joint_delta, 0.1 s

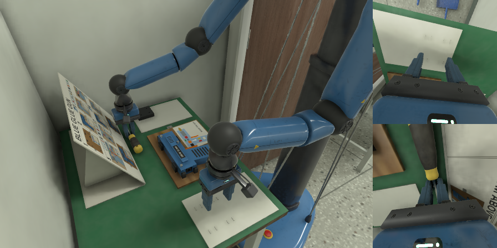R joints 3 34 41 0 -75 82, 609 -240 795, 0 0 -100, 100 10 0, 15. L joints 0 2 100 0 -102 -83, 446 215 863, 0 0 -100, 99 12 0, 56. Torso joints 753. Base. Camera 661 542 1432, -28 -73 -62, -93 37 -1

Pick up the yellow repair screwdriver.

R500500500500500500485 B500500500
